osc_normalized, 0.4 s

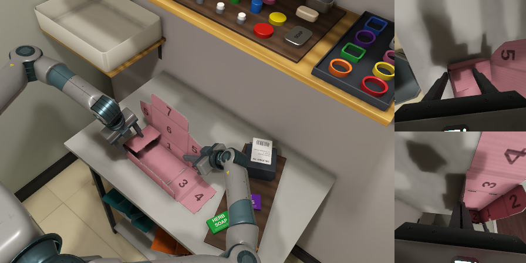R 669 -94 60, 2 75 -67, -100 4 2, 3. L 568 99 86, 29 -2 -96, 95 -8 29, 77. Base. Camera 88 -530 1142, 51 35 -78, 62 -78 6

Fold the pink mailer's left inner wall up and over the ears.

[0.000, 0.000, 0.000, 0.000, 0.000, 0.000, 1.00, -0.004, -0.073, -0.063, -0.001, 0.104, -0.138, -0.20, 0.000, 0.000, 0.000]
